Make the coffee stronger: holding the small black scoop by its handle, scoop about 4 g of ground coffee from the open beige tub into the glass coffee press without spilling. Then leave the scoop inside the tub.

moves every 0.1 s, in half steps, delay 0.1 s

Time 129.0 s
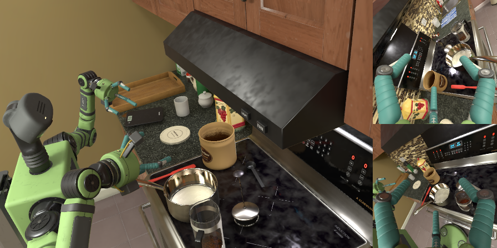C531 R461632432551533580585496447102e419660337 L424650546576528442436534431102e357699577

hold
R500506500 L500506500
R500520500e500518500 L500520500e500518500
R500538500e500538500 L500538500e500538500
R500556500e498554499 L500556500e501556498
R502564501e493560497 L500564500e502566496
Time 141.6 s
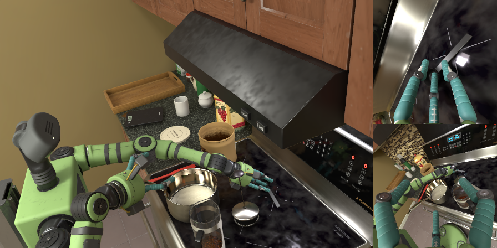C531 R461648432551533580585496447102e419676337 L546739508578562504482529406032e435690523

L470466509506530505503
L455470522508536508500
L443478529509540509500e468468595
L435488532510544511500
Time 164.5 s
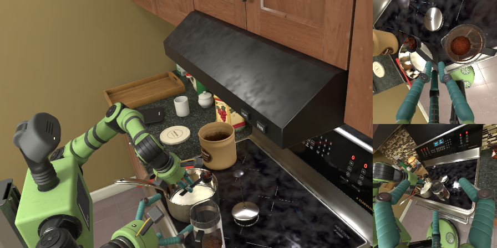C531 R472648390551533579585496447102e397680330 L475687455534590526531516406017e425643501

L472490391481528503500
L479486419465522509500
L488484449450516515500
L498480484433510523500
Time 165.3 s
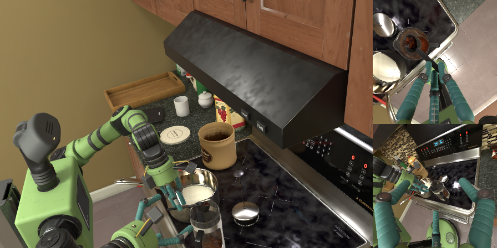C531 R472648390551533580585496447102e397680330 L471682438523594475514471405017e429650512

L517490549408500535500
L518496552408500534500
L522500554407500533500
L521506555408498534500
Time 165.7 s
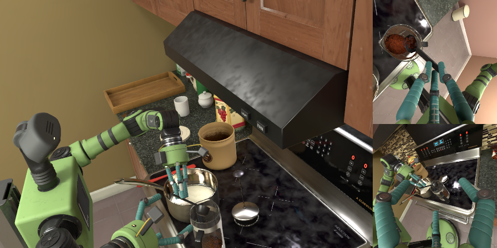C531 R472648390551533580585496447102e397680330 L473680445506572431524431431017e431669535

L521512555408500535500
L519518555408500534500
L520524553408500534500
L520526548415498532500
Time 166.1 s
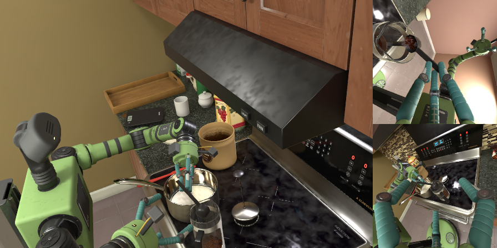C531 R472648390551533580585496447102e397680330 L477682455496522403541411478017e425701546

L518526543424498528500
L514520533442498522500
L508516521459500514500
L504508511476500509500
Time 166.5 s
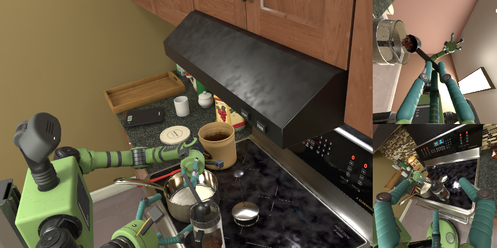C531 R472648390551533580585496447102e397680330 L480685461496485401553416511017e421716543

hold
hold
hold
hold
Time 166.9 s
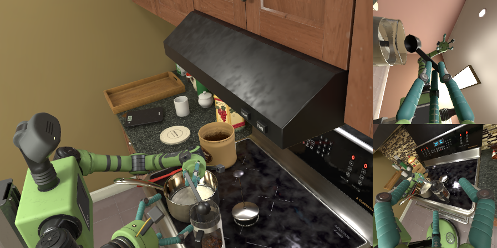C531 R472648390551533580585496447102e397680330 L480686463497474403556420520017e419721541

hold
hold
hold
L497492497508500497500
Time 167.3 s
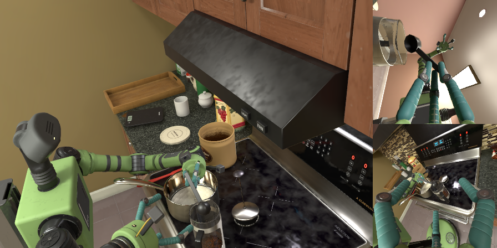C531 R472648390551533580585496447102e397680330 L480687463497474403557420519017e419721541

L495482491517500492500
L493466482534500487500
L491450476550498481500
L494442484563492478500
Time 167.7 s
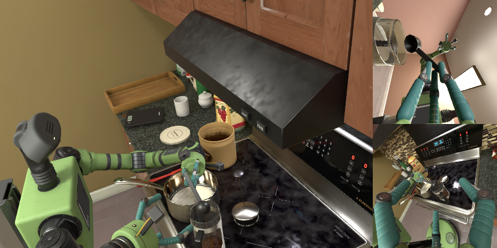C531 R472648390551533580585496447102e397680330 L480684461496482402554417513017e420717543

L497444501568482475500
L509460539565466477500
L520480579558450478500
L532502619547434479500
